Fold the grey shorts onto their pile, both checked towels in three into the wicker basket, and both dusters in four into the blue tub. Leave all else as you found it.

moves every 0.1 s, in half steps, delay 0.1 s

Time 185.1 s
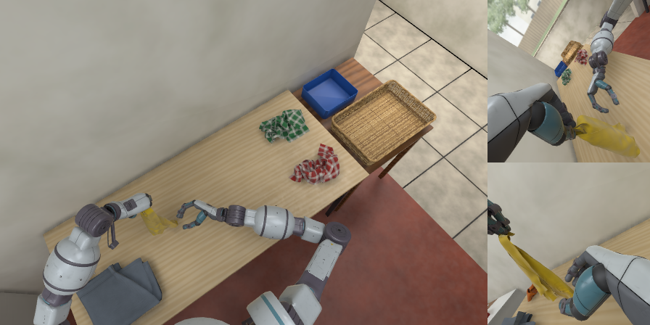C564 R414841338417533455452500588038t522529653i530587654m506587654e584840317 L386786337481594528418501442000t521454654i530437655m511438655e324784223

R481514483497518509500
R477514481495518509500
R474516478496518511500
R470514474498518510500e441598416
R468510475497518509500e435588419
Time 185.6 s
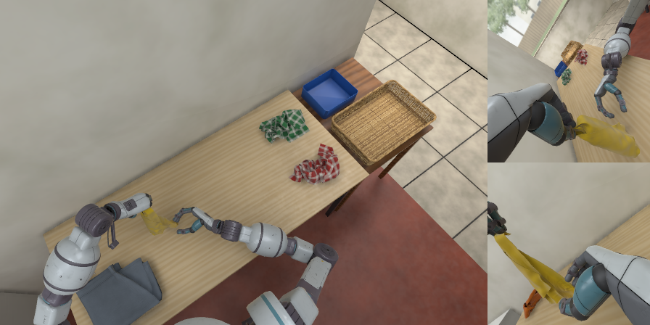C564 R408845334408524469468500595038t522529653i530587654m506587654e574866299 L386786337481594528418501442000t521454654i530437655m511438655e324784223

R462506479
R459504482498504502500
R501498504500500500500
hold
hold
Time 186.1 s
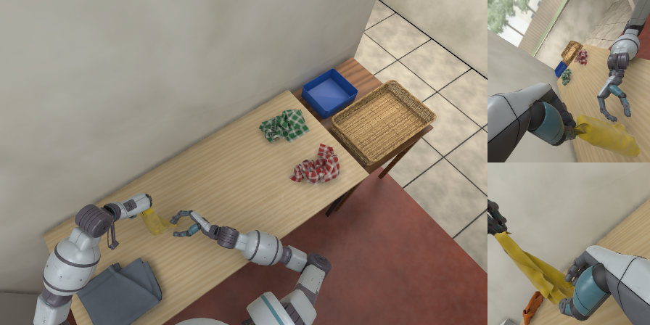C564 R406845332406522474473499596038t522529653i530587654m506587654e567876290 L386786337481594528418501442000t521454654i530437655m511438655e324784223

hold
hold
hold
hold
hold
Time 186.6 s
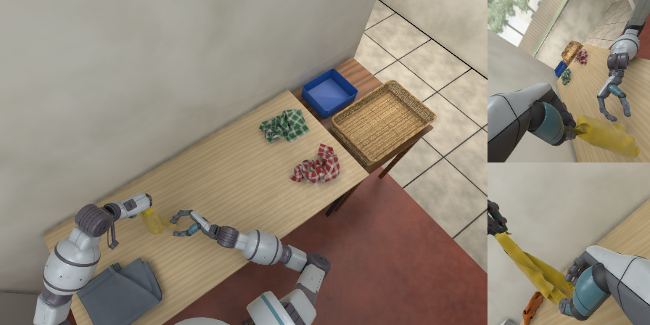C564 R405845332406522474473499596038t522529653i530587654m506587654e567876291 L386786337481594528418501442000t521454654i530437655m511438655e324784223

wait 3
Re511482519
Re524462541
Re528450552
Re527448555
Re524446553
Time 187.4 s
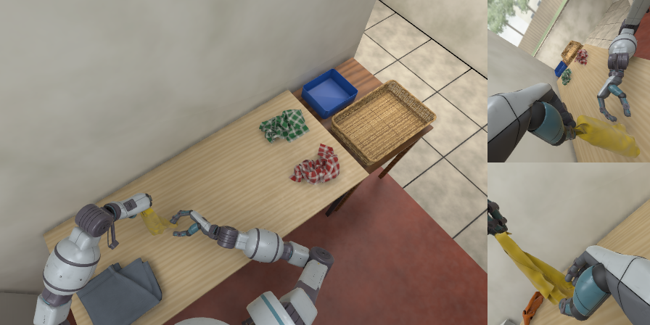C564 R405845332406522474473499596038t522529653i530587654m506587654e570870297 L386786337481594528418501442000t521454654i530437655m511438655e324784223

R500500500e520446550
Re517446548
Re515446546
Re513446545
Re511446543
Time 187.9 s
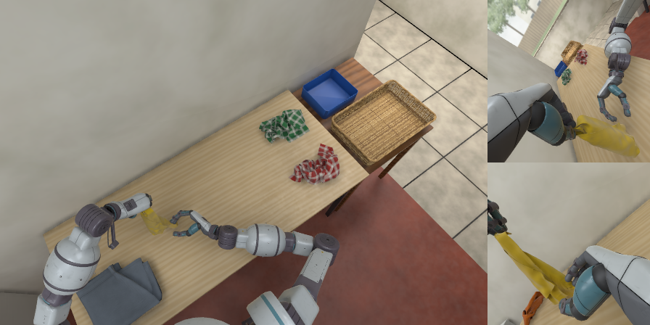C564 R405845332406522474473499596038t522529653i530587654m506587654e575856310 L386786337481594528418501442000t521454654i530437655m511438655e324784223

Re508448541
Re506448540
Re504446538
Re502446538
R500502500e499448536
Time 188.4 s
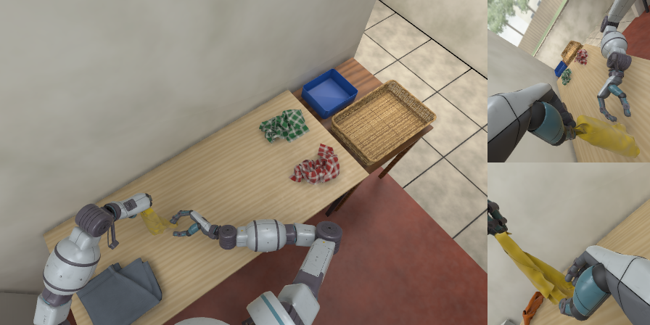C564 R405845332406522474473499596038t522529653i530587654m506587654e577843320 L386786337481594528418501442000t521454654i530437655m511438655e324783223

Re499448535
Re497448533
Re495448531
Re494450529
Re492450529
